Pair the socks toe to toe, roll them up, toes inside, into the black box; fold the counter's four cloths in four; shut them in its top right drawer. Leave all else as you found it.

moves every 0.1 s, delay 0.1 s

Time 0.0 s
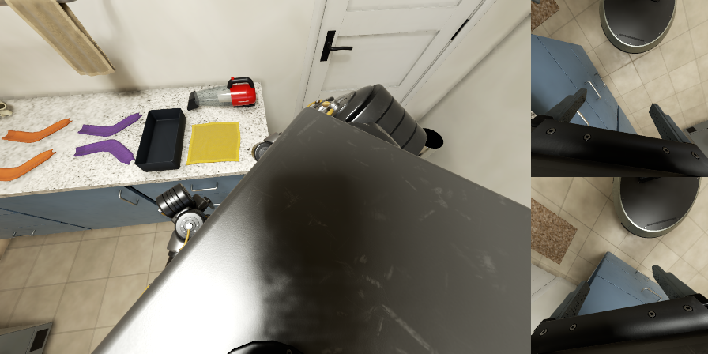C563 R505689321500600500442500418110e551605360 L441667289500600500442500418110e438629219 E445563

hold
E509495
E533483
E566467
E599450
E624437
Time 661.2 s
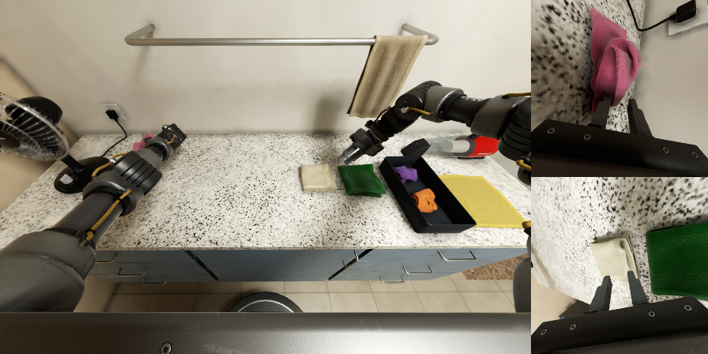C550 R577621371448585498585552503028e623541310 L377638424440556557500429570030e419583319 E500550

hold
hold
hold
L500501501500500500491
L500502500e522487509
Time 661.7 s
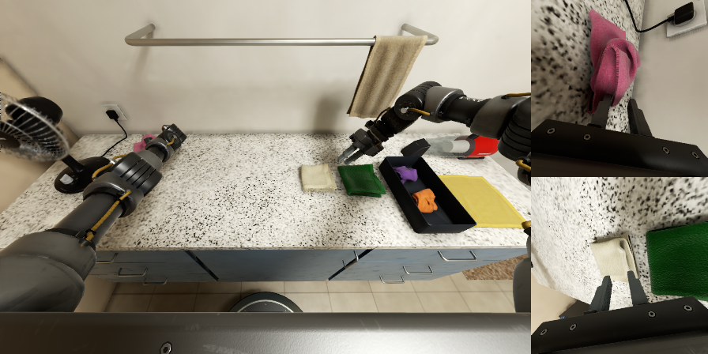C550 R577621371448585498585552503028e623541310 L377638424440556557500428570030e418584318 E500550

L501501500e512493505
L499502499e494504498
L498502498500500500492e486510495
L498502498e486509494
L498502498500500499495
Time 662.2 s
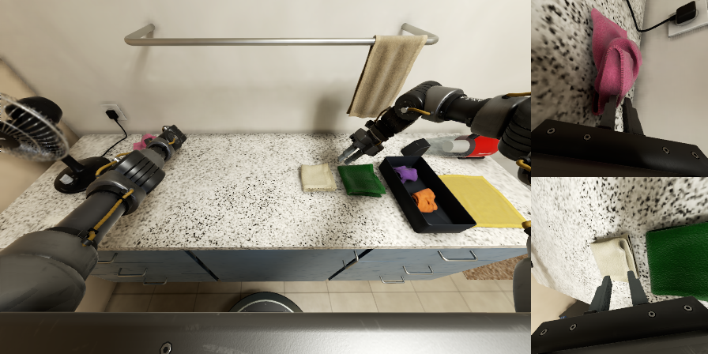C550 R577621371448585498585552503028e623541310 L376639423440556557500429570013e421583319 E500550

L500501498
L500500499500500500497
hold
hold
hold
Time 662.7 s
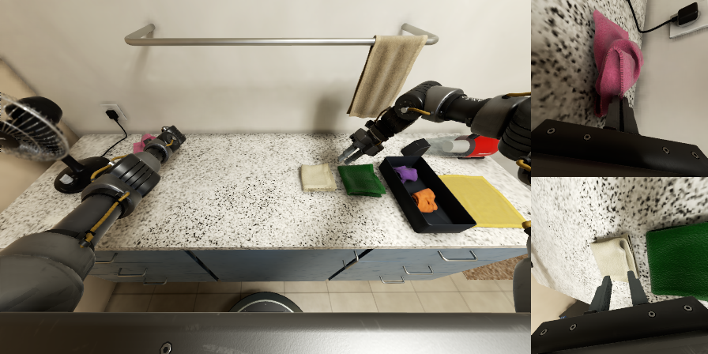C550 R577621371448585498585552503028e623541310 L376639423440556557500429570003e417584318 E500550

L501500500
L502500499
L506497496502499496500
L509493492504497493500
L511491489506497491500
L513490489506497491500
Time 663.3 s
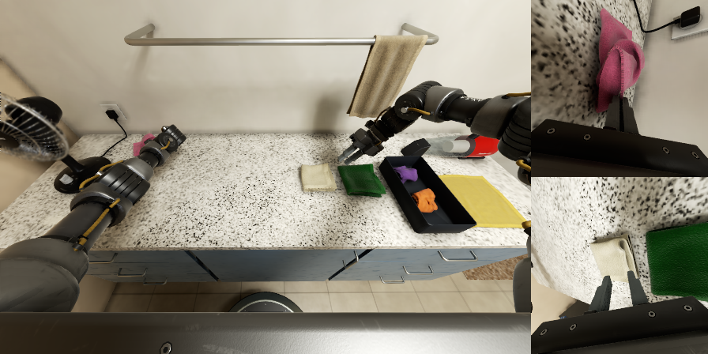C550 R577621371448585498585552503028e623541310 L379637421442558558493426567003e410588314 E500550

L515489489506496490500
L517489489507496489500
L517488487508496488500
L518487486507496488500
L520487486506497488500
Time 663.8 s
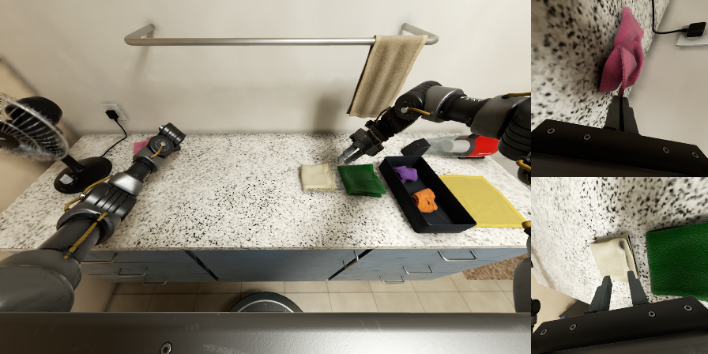C550 R577621371448585498585553503028e622541310 L388631414450561562474421556003e400597305 E500550

L525487485504500488500
L530486484501504489500
L533485483499507491500
L534485482499509492500
L534486483498509492500
